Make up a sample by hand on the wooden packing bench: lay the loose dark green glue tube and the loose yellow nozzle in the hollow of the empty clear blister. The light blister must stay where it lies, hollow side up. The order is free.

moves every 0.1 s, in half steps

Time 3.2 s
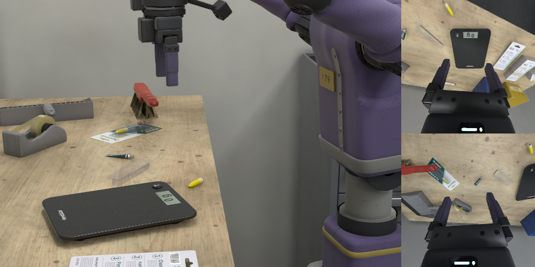C516 R477546588500600500525500403068e520511623 L487551508500600500526500403068e542512492

R504498500 L504500500
R502504494500502500500
R496512488500508500460
R488526476500516500460
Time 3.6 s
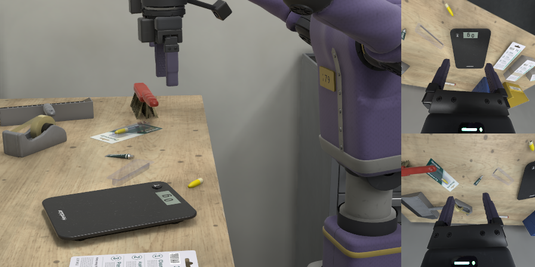C516 R476549586500600500521500402047e520511622 L487551508500600500526500403068e541512493

R480542464500524500470
R475562455499530502500 L505500498
R474580453499534502500
R477590456500536500500
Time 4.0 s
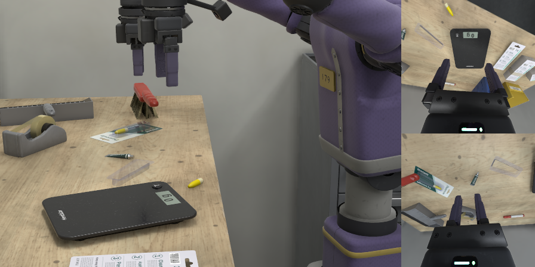C516 R469564577501600500498500400024e514516614 L487551508500600500526500403068e542512492

R480596459499536502500
R483596467499536502500
R488594476499536502500
R494582484499534502500e488540467
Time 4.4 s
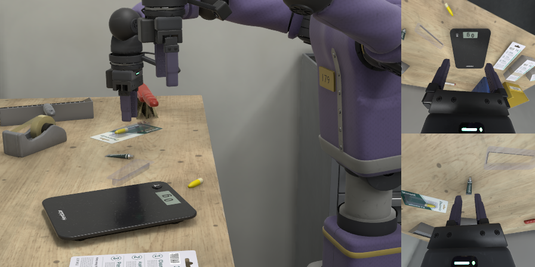C516 R465585570500600500470500404024e509526606 L487551508500600500526500403068e542512492

R499566491499530502500
R502548496499522502500
R504530500500514500500
R504514502500508500500
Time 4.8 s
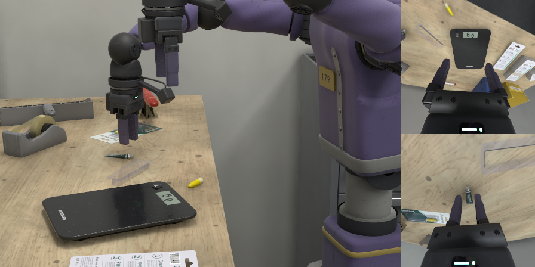C516 R464595569500600500456500410024e508531603 L487551508500600500526500403068e542512492

hold
hold
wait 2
R506498500
R508496501
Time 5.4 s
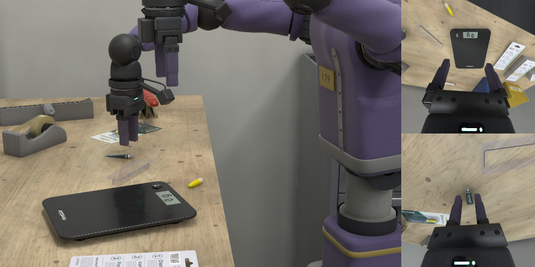C516 R465595569500600500456500410024e508532603 L487551508500600500526500403068e542512492

R508496501
hold
hold
R504512502
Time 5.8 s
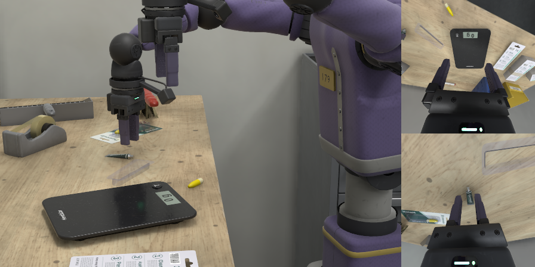C516 R465595569500600500456500410024e508531603 L487551508500600500526500403068e542512492

R504526502
R504532502
R504530502
R504522502
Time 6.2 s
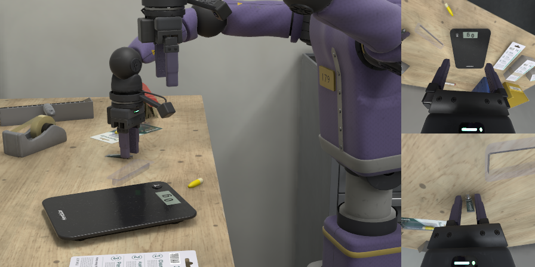C516 R465602569500600500456500410024e507535602 L487551508500600500526500403068e542512492

R504512502499500502500
hold
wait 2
R504498500500500500489
hold
